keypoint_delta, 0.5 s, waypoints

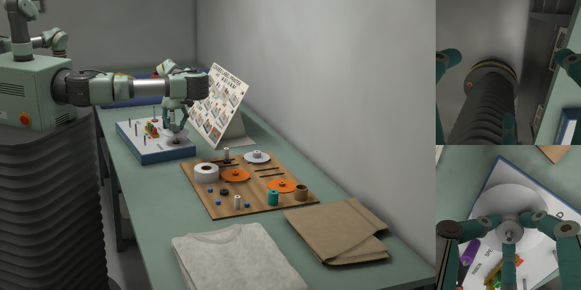R -167 751 1919, 9 100 1, -89 9 -45, 28, tips 0 -20 146, 20 12 146, -19 12 146. L -716 702 2292, 0 100 0, 63 0 78, 120, tips 0 68 147, 59 -34 146, -59 -34 147. Base. Camera 866, 0 40 92, 100 0 0

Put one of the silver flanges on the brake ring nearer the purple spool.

R500538499487502495512499508t499512495i483489491m517492492 L500500500503500503498499495t500500500i500500500m500500500 B500500501
